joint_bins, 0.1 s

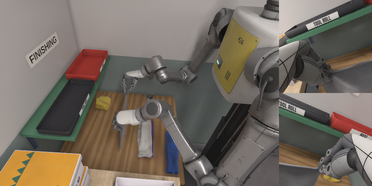R joints 8 16 -39 124 -15 -81 58, 541 -106 287, 24 20 -95, 96 -18 21, 0, tips 18 45 135, 26 54 136, 6 51 135, -11 51 131. L joints 10 22 -45 120 -16 -77 69, 541 102 253, 24 -20 -95, -96 -19 -20, 0, tips 17 -43 136, 27 -54 136, 6 -53 136, -11 -51 132. Torso joints 937. Base. Camera 437 574 885, 3 -75 -66, -100 -8 4

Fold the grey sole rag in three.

127 127 128 128 127 127 129 0 128 128 128 128 128 128 128 128 128 128 128 128 125 127 127 125 124 131 130 0 128 128 128 128 128 128 128 128 128 128 128 128 128 128 128 128
